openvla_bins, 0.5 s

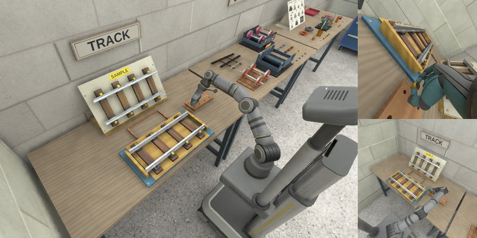R 101 -96 1335, -17 62 77, -71 46 -53, 7, tips 15 25 90, 15 52 92, 5 37 55. Base. Camera 969, 4 -67 -74

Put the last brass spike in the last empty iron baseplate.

91 172 58 128 128 128 0 128 128 128 128 128 128 128 128 128 128 128 128
